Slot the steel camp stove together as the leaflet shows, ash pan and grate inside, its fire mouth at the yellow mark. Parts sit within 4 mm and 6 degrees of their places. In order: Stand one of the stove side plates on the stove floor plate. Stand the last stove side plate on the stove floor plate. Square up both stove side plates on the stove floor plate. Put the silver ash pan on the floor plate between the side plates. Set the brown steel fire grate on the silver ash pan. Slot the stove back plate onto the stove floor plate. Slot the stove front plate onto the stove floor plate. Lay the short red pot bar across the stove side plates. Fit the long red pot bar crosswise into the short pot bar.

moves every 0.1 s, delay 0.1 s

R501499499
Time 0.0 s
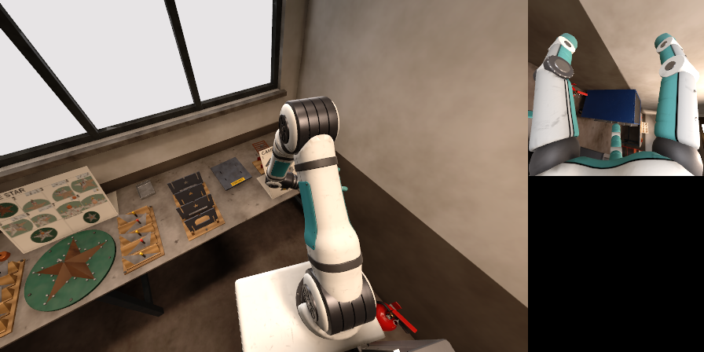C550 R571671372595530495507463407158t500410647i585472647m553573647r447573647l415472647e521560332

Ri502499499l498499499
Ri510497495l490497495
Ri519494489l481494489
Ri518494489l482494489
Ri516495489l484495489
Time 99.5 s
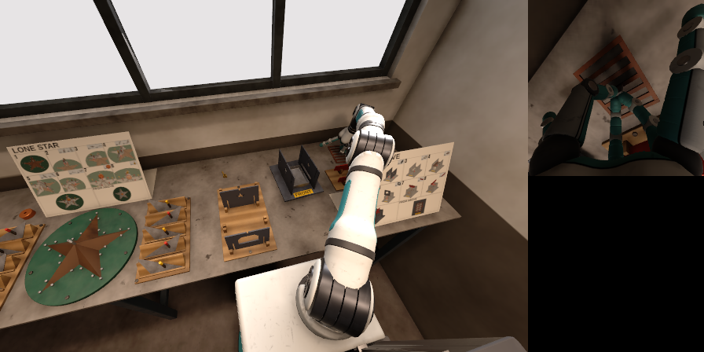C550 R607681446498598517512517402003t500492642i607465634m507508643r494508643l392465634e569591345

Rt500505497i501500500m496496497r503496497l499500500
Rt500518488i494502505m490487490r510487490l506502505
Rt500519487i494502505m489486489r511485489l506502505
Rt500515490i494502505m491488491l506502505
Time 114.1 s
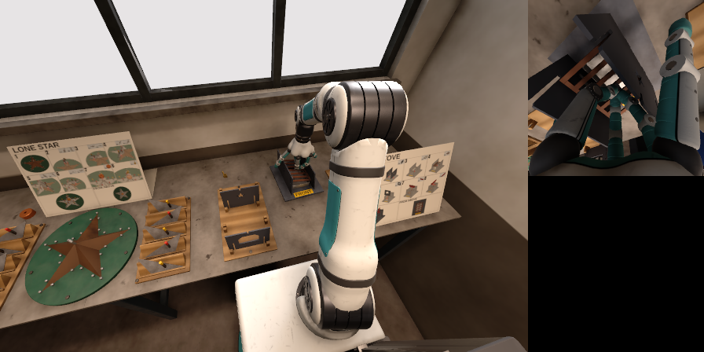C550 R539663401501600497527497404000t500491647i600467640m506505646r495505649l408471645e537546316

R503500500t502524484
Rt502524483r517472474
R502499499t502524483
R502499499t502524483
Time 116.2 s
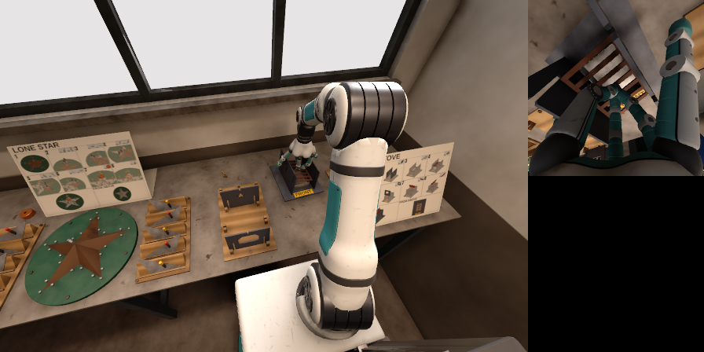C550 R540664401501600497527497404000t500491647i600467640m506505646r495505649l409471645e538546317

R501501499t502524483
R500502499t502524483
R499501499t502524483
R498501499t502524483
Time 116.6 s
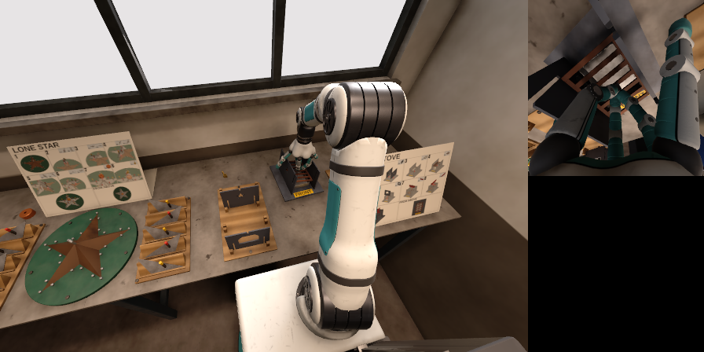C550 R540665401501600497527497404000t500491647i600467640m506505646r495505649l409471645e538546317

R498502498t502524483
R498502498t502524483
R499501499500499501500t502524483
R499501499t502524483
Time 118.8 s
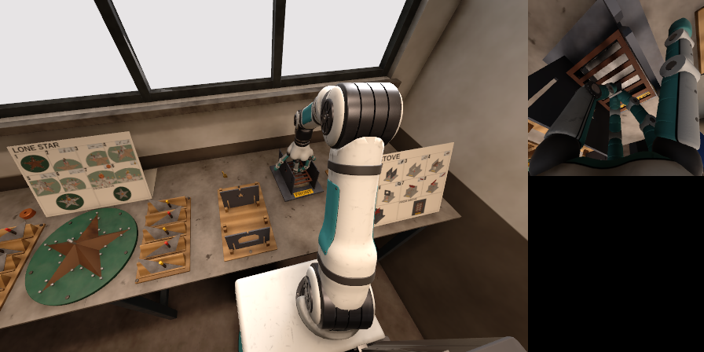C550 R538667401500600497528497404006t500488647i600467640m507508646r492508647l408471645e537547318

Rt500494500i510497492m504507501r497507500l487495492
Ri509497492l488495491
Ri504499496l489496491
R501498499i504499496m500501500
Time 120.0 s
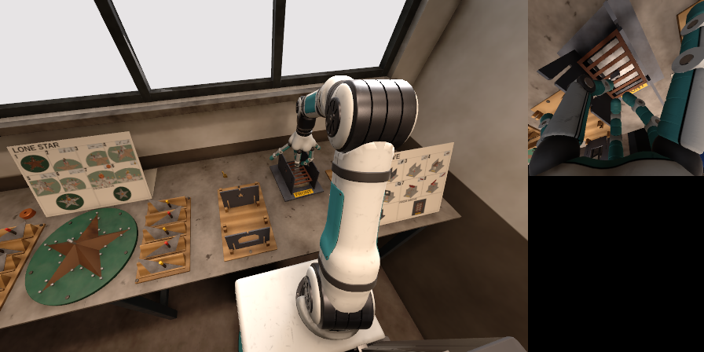C550 R539652401500600498528498404022t500480647i612464629m511515647r489515647l388464629e537543311

R501491499
R501497499
hold
hold
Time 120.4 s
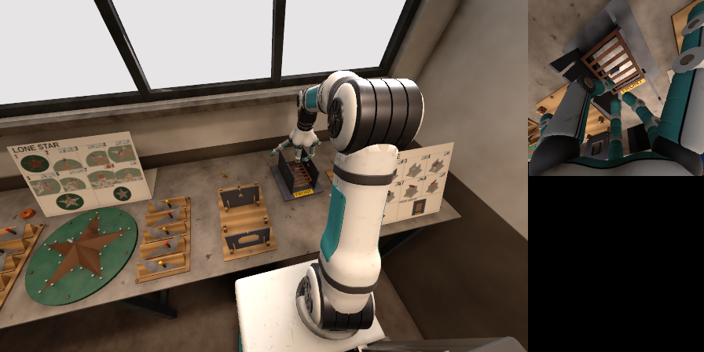C550 R539649401500600497528497404022t500480647i613464629m511515647r489515647l387464629e537542310

R495495496501496500500t500499500m501502500r499502500
R488490492502491501500
R482489488503487501500
R480491486504484501500
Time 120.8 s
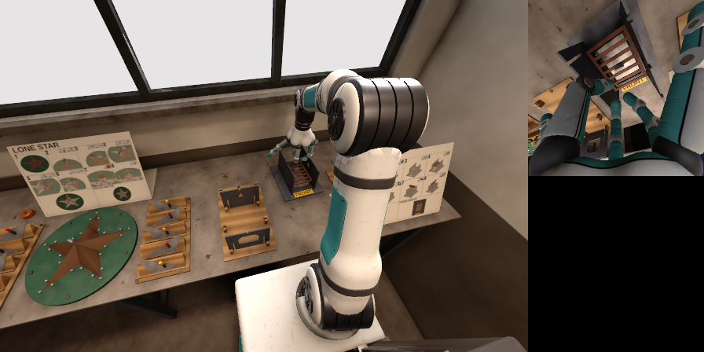C550 R534646398500600500539500408025t500480647i613464629m512517647r488517647l387464629e536540306

R480492486506483502500
R482493488507483502500
R485494489507483501500
R486495490507484500500
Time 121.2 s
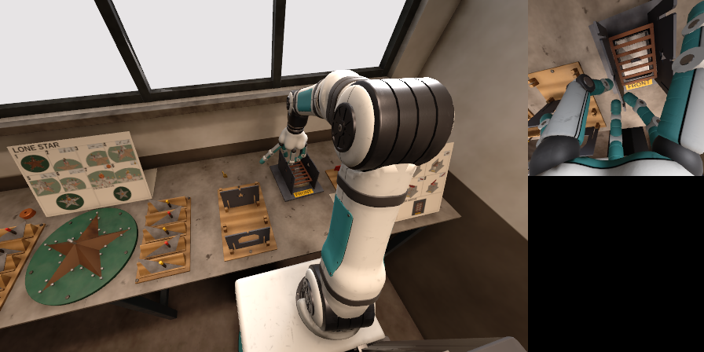C550 R525643393497599510562509422025t500479647i613464629m512517647r488517647l387464629e534536296

R487496490507484499500
R487496491506483499500
R489496491506483499500
R489497492506483499500
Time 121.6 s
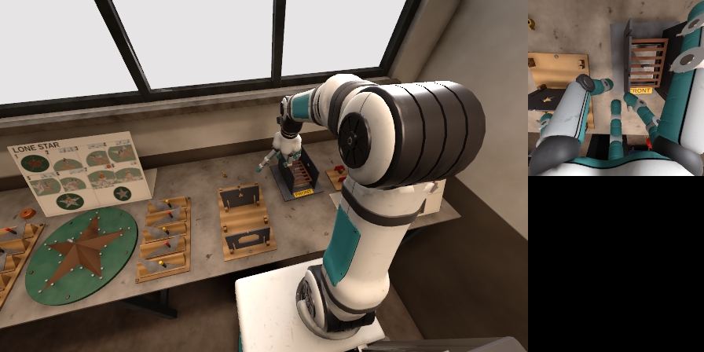C550 R520642391496598517578514439025t500479647i613464629m512517647r488517647l387464629e534534290

R490496492505483498500
R490496492505483497500
R490497492505482497500
R491497493504482497500
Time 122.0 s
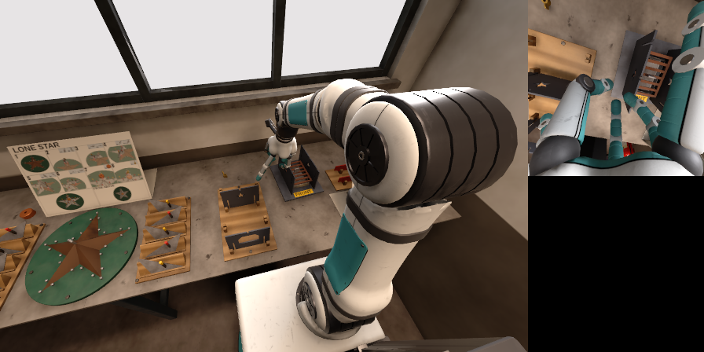C550 R514640387494597525593514467025t500479647i613464629m512517647r488517647l387464629e534533283

R491498494504483496500
R491498494504483496500
R492497493503483496500
R492497494502483496500
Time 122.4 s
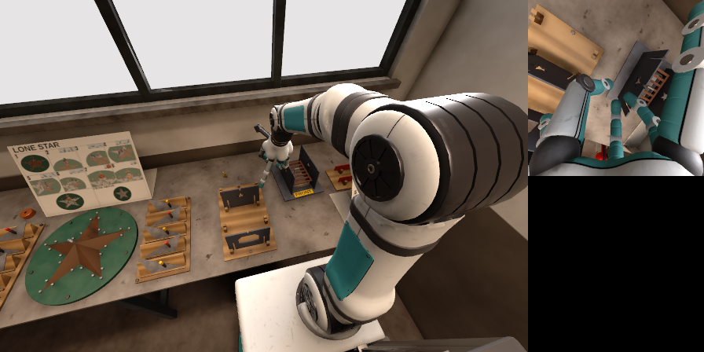C550 R510640385493596528599510491025t500479647i613464629m512517647r488517647l387464629e534533280

R492498494502483495500
R491498494502483495500
R491498494501482495500
R492498494500482495500
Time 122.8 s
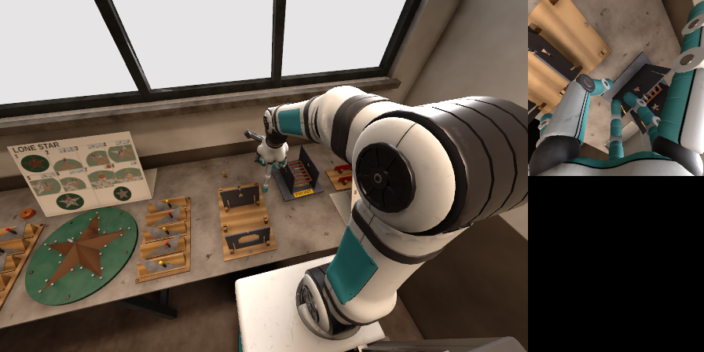C550 R505639383493596529598501521025t500479647i613464629m512517647r488517647l387464629e534532278

R492497494500483495500
R492497494500483494500
R492498494499483494500
R492499494499483494500
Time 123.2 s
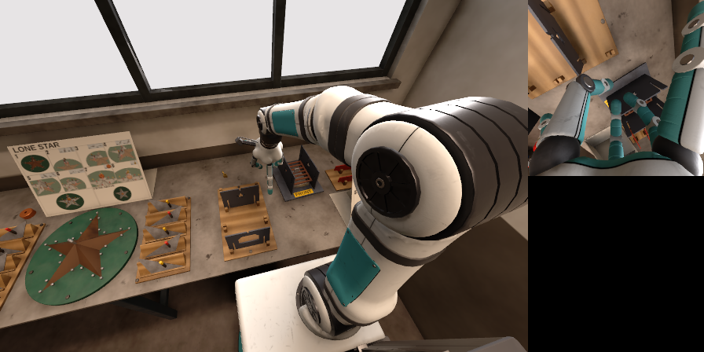C550 R501638380494596526588493546025t500479647i613464629m512517647r488517647l387464629e534532277

R492499495498483494500
R492498495498484494500
R491498495498484494500
R491498494497483493500
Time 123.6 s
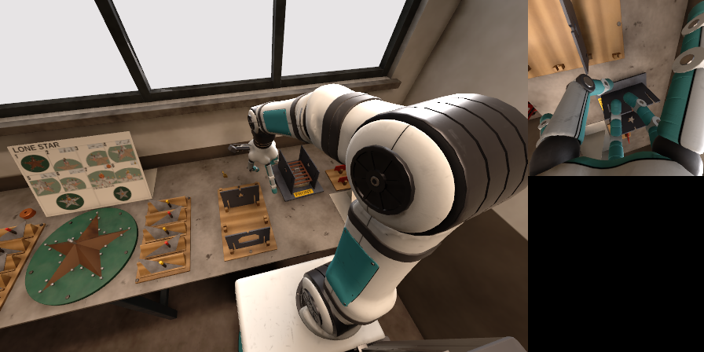C550 R497638378498597522572486568025t500479647i613464629m512517647r488517647l387464629e532532279

R491498494496484492500
R491498494496484493500
R491499494496484493500
R490499494495485492500
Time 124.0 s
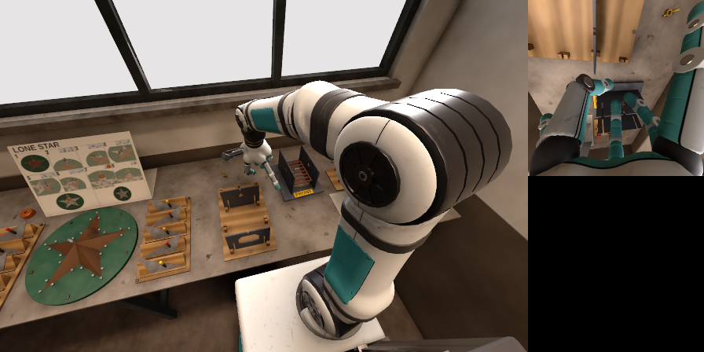C550 R492637375504599517551484584025t500479647i613464629m512517647r488517647l387464629e530533282

R490499493495485491500
R489498493495485492500
R489499492494485491500
R488499492494486491500
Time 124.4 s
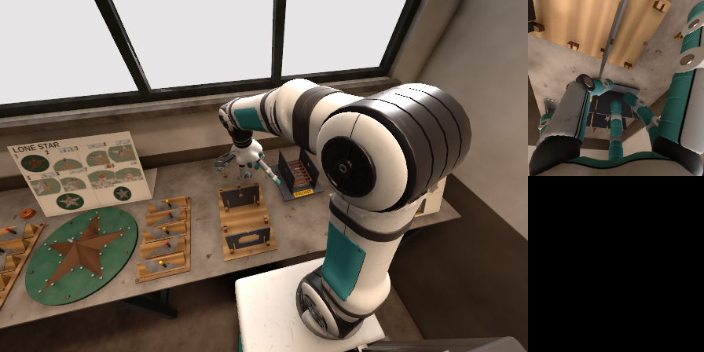C550 R487637372515598510528486595025t500479647i613464629m512517647r488517647l387464629e526534286

R487500492494486491500
R486500491494486490500
R485501490495486490500
R483503489495486490500
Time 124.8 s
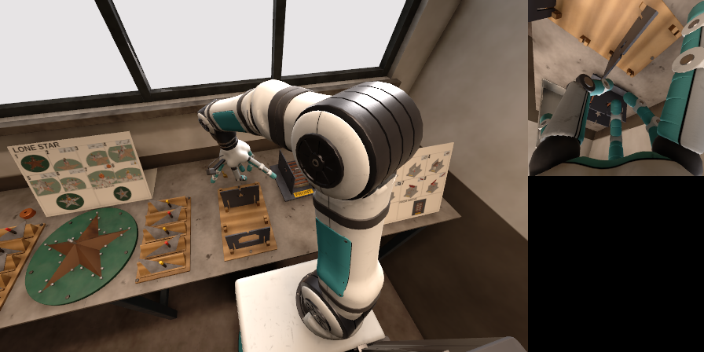C550 R481637369528596506505493600025t500479647i613464629m512517647r488517647l387464629e520536290

R482507488495486491500
R482511487496486492500
R488513490498488494500
R496514495499491497500
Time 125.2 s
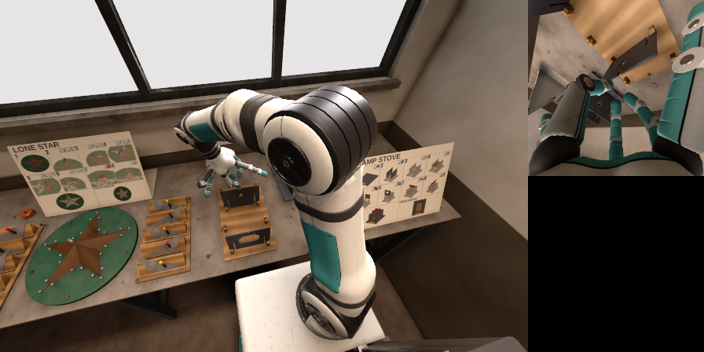C550 R474642364538592507483499599025t500479647i613464629m512517647r488517647l387464629e513539294

R501509498
hold
hold
hold
R503505499t500504500m498497500r502497500
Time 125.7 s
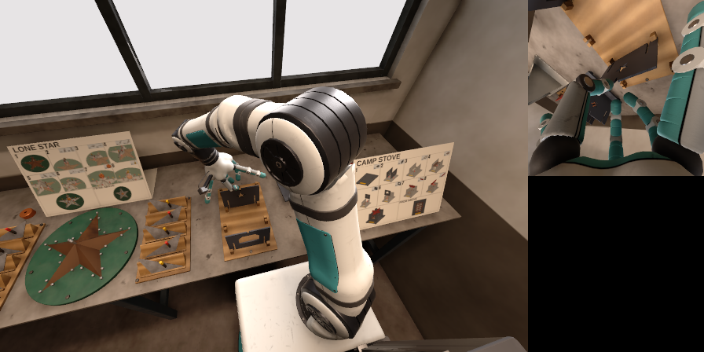C550 R473645364539592508480500598025t500479647i613464629m512517647r488517647l387464629e512539294

R505512500t500504498i499500500m498497499r502497498
R506516500t500512494i496501504m494492495r506491495l504501504
R506516500500500501500t500501500i501500500m499498500r501498500l499500500
R505514500t500505498i499500501m498496498r503496498l502500502
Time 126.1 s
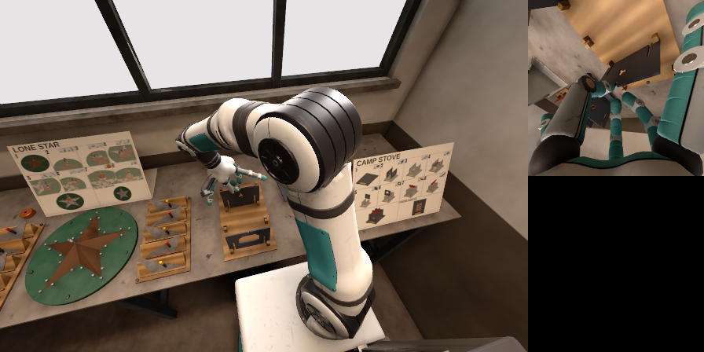C550 R475650364539592508480500598012t500487644i611464630m509512644r491512644l388464630e511540296

R504512500t500508496i497501503m496494496r505494496l503501503
R503510500t500498501i501499499m501501501r499501501l499500499
R503509500t500493504i504499496m502504503r497504503
R502505499t500490505i504499496l497499497
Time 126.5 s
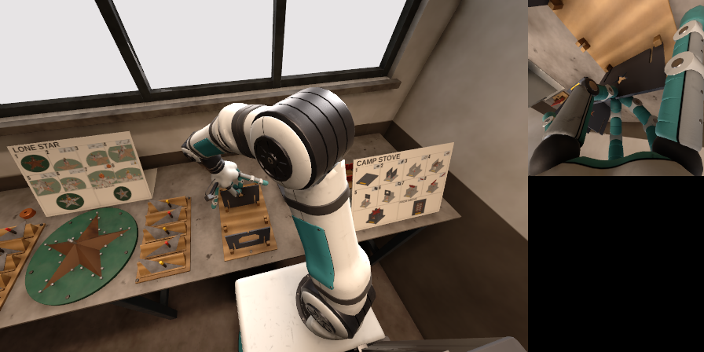C550 R476656364538592508480500598008t500489644i610464632m508510644r493510644l390464632e510541298

Rt500496502
R501499499i503499497
Rt500505499i503499497m498497500r502498500
Rt500506500m497496500r501500500
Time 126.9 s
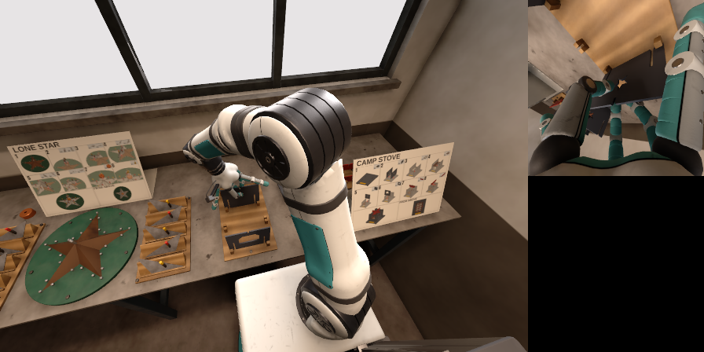C550 R476657364538592508480500598018t500482647i610464631m510514647r490514647l387463629e510541298

Ri502499498m497496500r500501500
Rt500505500m497495500r499501500
Rt500506500m497495500
Rt500506500m497495500
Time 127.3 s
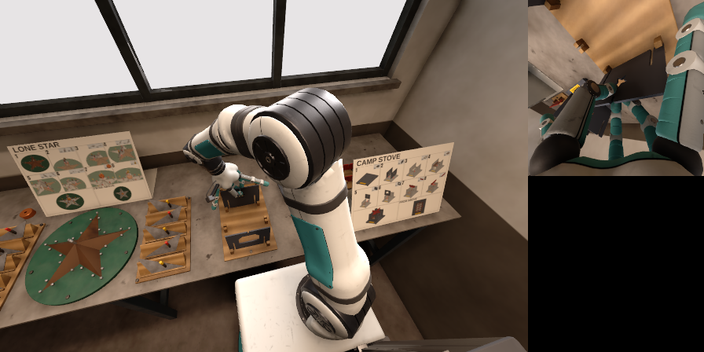C550 R476657364538592508480500598010t500489647i611464631m506509647r490514647l387463629e510541298

Rt500501499m497496501r500499500
Rt500509493i499500500m494492493r505493495l503501502
Rt500518486i497501503m490484486r510486490l506502505
Rt500524481i494502505m487481481r513482486l506502505
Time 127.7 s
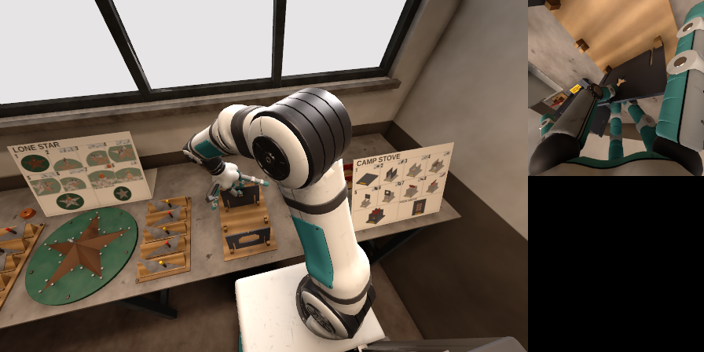C550 R476657364538592508480500598004t500492646i610464632m504507648r492511645l389464631e510541298

Rt500522484i494502505r511486489l506502505
Rt500521485i494502505m488481484l506502505
R501496499i494502504l506502505
R501493499i496501503l506502504
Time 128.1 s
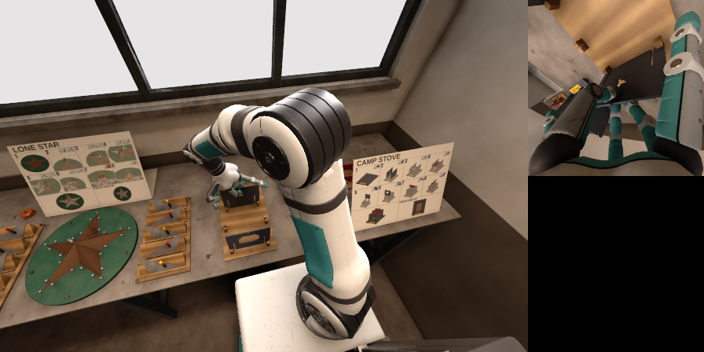C550 R476657364538592508480500598001t500494645i603466637m504507646r493508643l396466636e510541298

R501488499l506502504
R501484499l507502504
R501480499i501500499l507502504
R501480500l507502504
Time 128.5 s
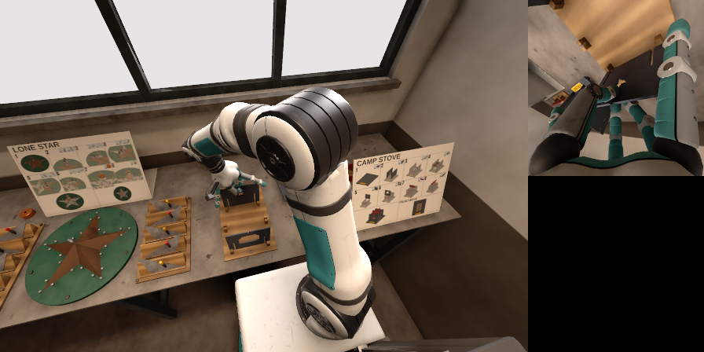C550 R477652364538592508480500598001t500493645i600467640m504507646r493508643l403469641e512540295

R501484500
Ri498501501l504501502
Ri496501502l503501501
R501498499
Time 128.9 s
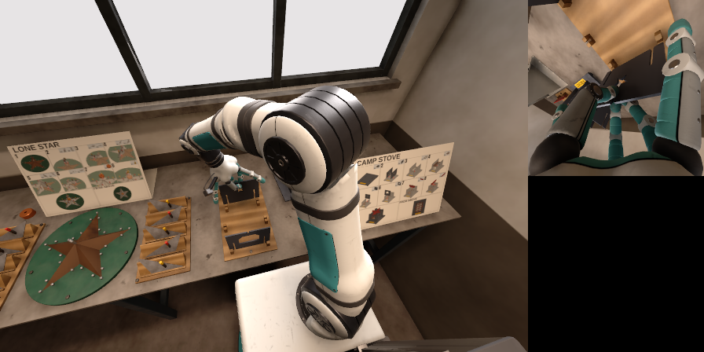C550 R476648364538592508480500598001t500493645i598468641m504507646r493508643l409470645e513539294

Ri496502502m488481483
R502493500i495502502
R504485502
R510477508t500520485i496501502
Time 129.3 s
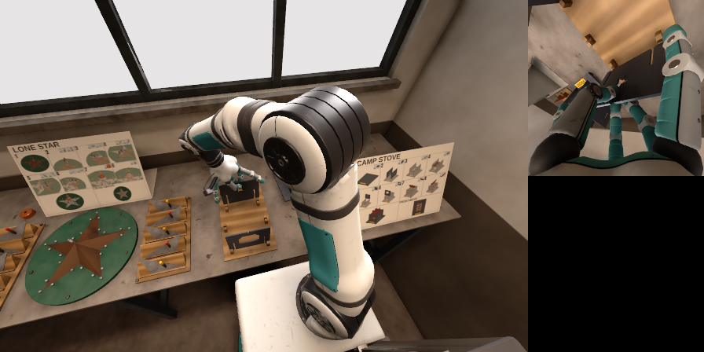C550 R477646364538592508480500598001t500493645i592470643m505507646r494508643l411471645e514538294

R518471517500499500500
R526469524
R531470529
R534473531
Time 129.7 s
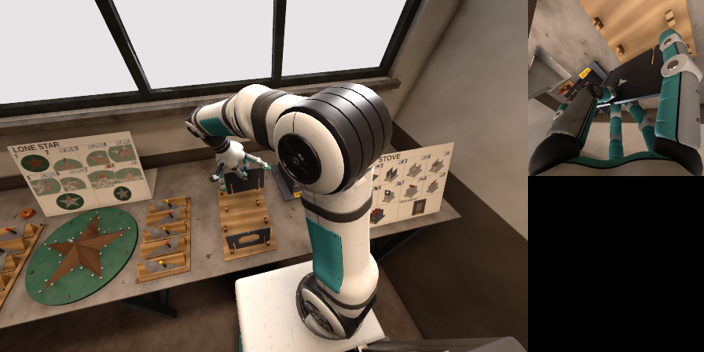C550 R486635373538592508479500598001t500493645i590471645m505507646r494508643l411471645e519537293

R534476532500499499500
R535478533501498499500
R535480534
R536482534
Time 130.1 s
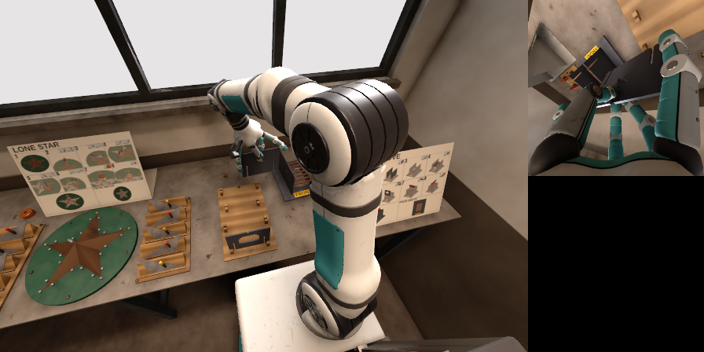C550 R501625387538592509477500597001t500493645i590471645m505507646r494508643l411471645e523537296

R536483534500499500500
R537485534
R537487534501499499500
R537491534501499499500
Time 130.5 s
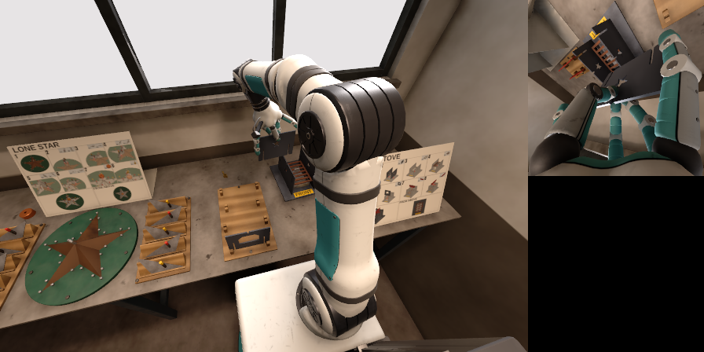C550 R517619403538592509476501597001t500493645i590471645m505507646r494508643l411471645e526540304

R536496534
R531503529
R521510519501499500500m486481483
R511513509
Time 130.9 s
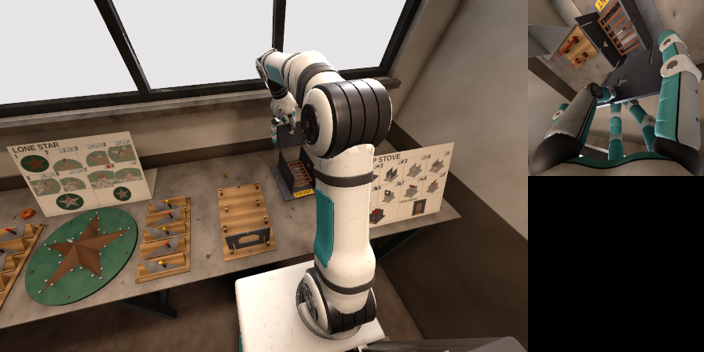C550 R532620416538592509476501597001t500493645i590471645m505507646r494508643l411471645e528544312

R504512502
R501508499
hold
hold
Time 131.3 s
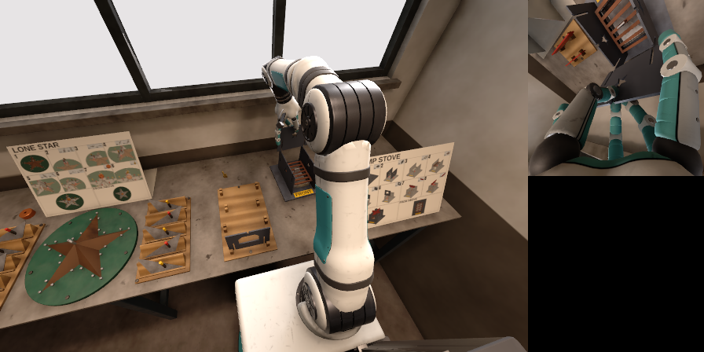C550 R534625418538592510475500597001t500493645i590471645m505507646r494508643l411471645e528545314

hold
R500498499500501500500
hold
R501499498500502500500
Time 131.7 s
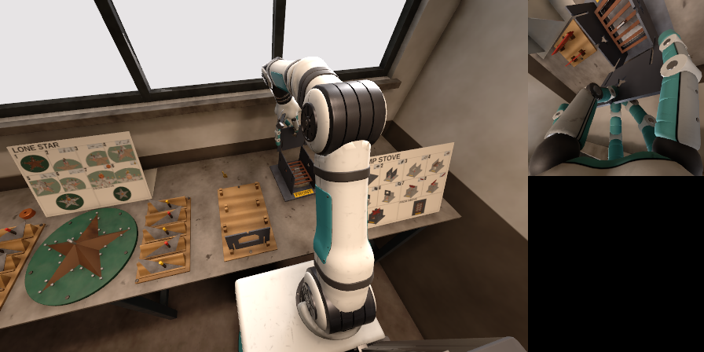C550 R533625418538592510476500597001t500493645i590471645m505507646r494508643l411471645e528545314

R502498498500502500500
R501498499500502500500
R501498499500502500500
hold
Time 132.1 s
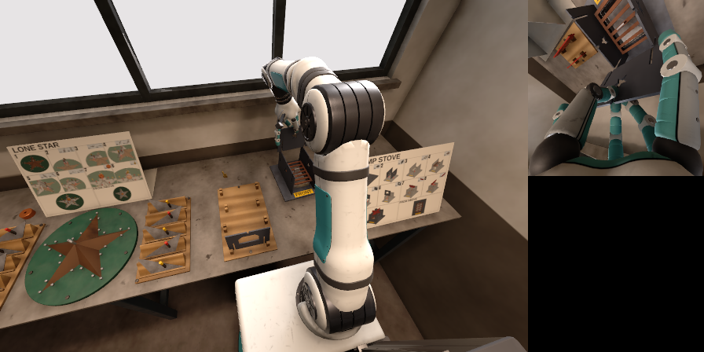C550 R534625418538592508478500598001t500493645i590471645m505507646r494508643l411471645e528545314

hold
hold
R501499499
R501501500
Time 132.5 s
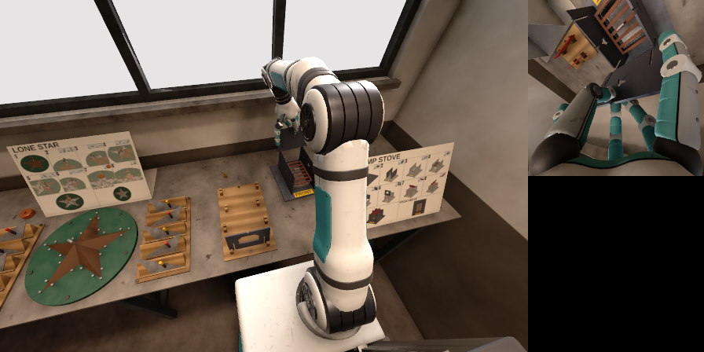C550 R534626418538592508479500598001t500493645i590471645m505507646r494508643l411471645e528545315

R501503500
R501503499
R501503499
R501503499
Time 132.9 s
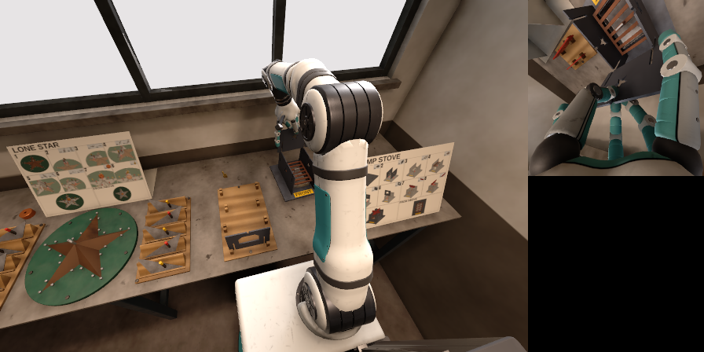C550 R534628418538592508479500598001t500493645i590471645m505507646r494508643l411471645e528546315

R500502499
hold
Rt500520486m486480482
hold
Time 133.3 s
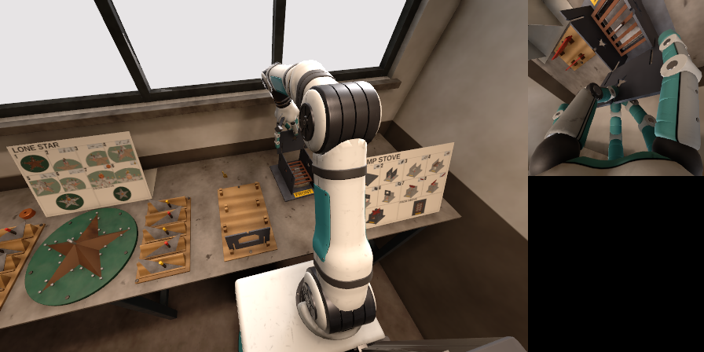C550 R534629418538592508479500598001t500493645i590471645m505507646r494508643l411471645e528546316

R501498499
R501501498
R501505498
R501509499
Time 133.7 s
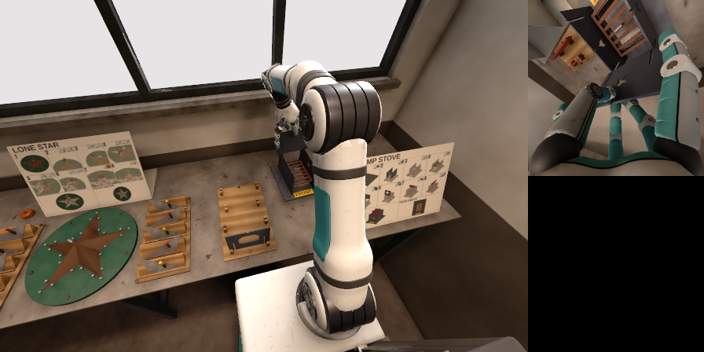C550 R534631418538592508479500598001t500493645i590471645m505507646r494508643l411471645e528546316

R501512499
R501513499
R501513499
R501511499
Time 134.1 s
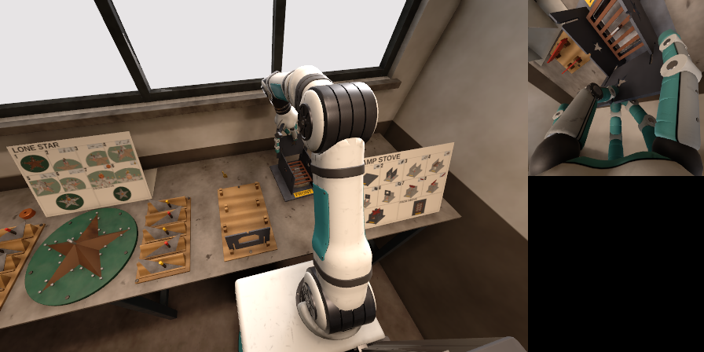C550 R534638418538592508479500598001t500493645i590471645m505507646r494508643l411471645e527547317

R500507499
R500502499
hold
hold
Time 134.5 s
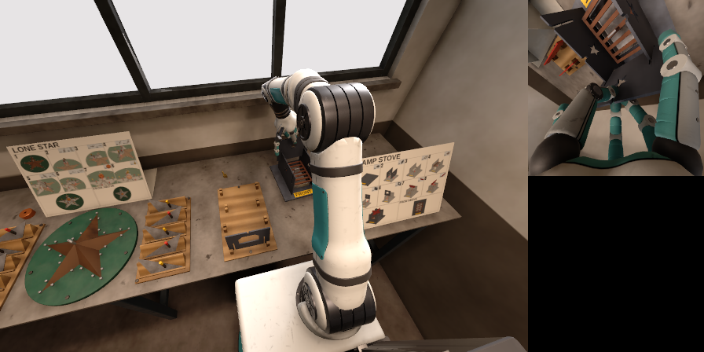C550 R534640418538592508479500598001t500493645i590471645m505507646r494508643l411471645e527548318

R501499499
R501501499
R500503499
R500502499
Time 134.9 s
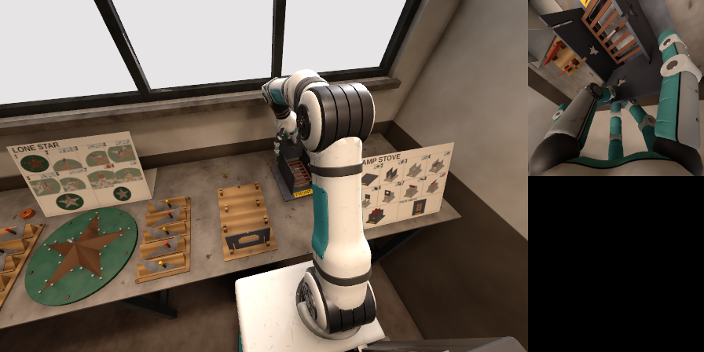C550 R534642418538592508479500598001t500493645i590471645m505507646r494508643l411471645e527548319

R501502499
R501503498
R501504498502500500500
R501503497504500501500
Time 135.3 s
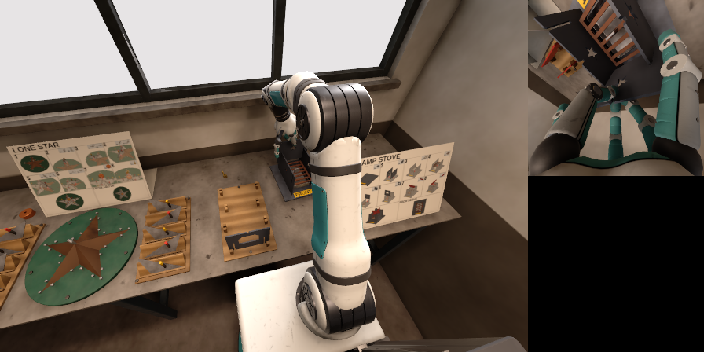C550 R534644418538592509479499598001t500493645i590471645m505507646r494508643l411471645e527548319

R501503497504500501500
R502502498503500501500
R501504498
R501504499
